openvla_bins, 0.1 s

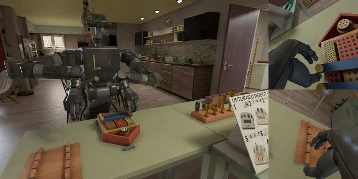R -281 131 721, 0 97 25, 8 25 -96, 50, tips 15 14 124, 24 79 125, 6 79 125, -10 40 66, -22 39 59. L -25 127 898, 3 96 28, -69 -18 70, 28, tips 14 -24 125, 24 -67 125, 6 -67 125, -10 -42 59, -22 -41 53. Base. Camera 462, -1 -97 -26

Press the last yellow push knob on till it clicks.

128 128 128 128 128 128 134 128 128 128 128 128 128 128 128 128 128 128 128 128 128 128 130 128 125 127 128 128 78 128 128 128 128 128 128 128 128 128 128 128 128 128 128 128 128 128 128
